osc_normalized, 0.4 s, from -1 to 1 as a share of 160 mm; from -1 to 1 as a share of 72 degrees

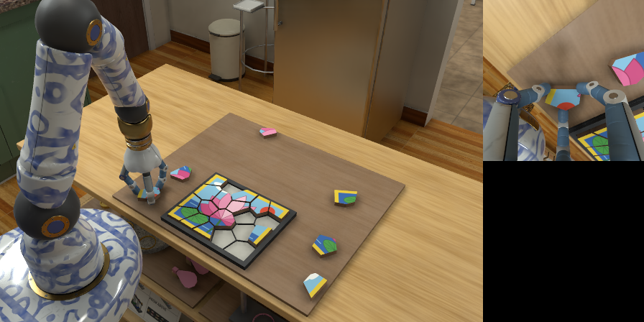R 330 49 26, 0 0 -100, 44 -90 0, 46, tips 0 -31 146, 27 16 147, -27 15 146. Base. Camera -230 -684 828, 62 48 -62, 60 -80 -2

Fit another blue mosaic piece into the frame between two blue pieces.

[0.015, -0.046, 0.146, -0.007, -0.001, 0.048, 0.56, 0.000, 0.000, 0.000, 0.000, 0.000, 0.000, 0.001, 0.007, 0.000, 0.000, 0.000, 0.000]
